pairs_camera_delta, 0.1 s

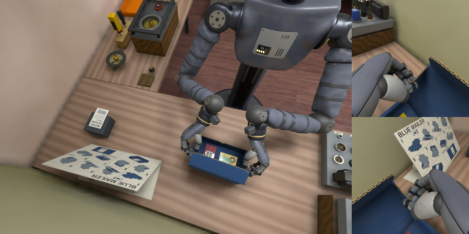R 71 151 727, 15 93 33, -99 14 5, 0, tips 18 44 122, 19 59 125, 4 55 123, -12 51 120, -28 55 109. L 269 210 680, -44 76 47, -69 -63 36, 0, tips 18 -43 122, 19 -58 125, 4 -54 123, -12 -52 119, -28 -54 109. Base. Camera 929, -11 -39 -91

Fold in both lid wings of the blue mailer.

R: position x=+10 y=-2 z=+7 rotation rx=-0.7 ry=+0.5 rz=-1.2 thumb thumb_x=+2 thumb_y=+31 thumb_z=-19 index index_x=+1 index_y=-26 index_z=-13 middle middle_x=+1 middle_y=-6 middle_z=-2 ring ring_x=+1 ring_y=-2 ring_z=+0 little little_x=+0 little_y=+0 little_z=+0 | L: position x=-1 y=-4 z=+10 rotation rx=+0.2 ry=-0.3 rz=+1.5 thumb thumb_x=+1 thumb_y=-33 thumb_z=-21 index index_x=+0 index_y=+27 index_z=-14 middle middle_x=+1 middle_y=+6 middle_z=-2 ring ring_x=+0 ring_y=+0 ring_z=+1 little little_x=+0 little_y=+0 little_z=+0 | base forward=+0 left=+0 turn_left=+0.0
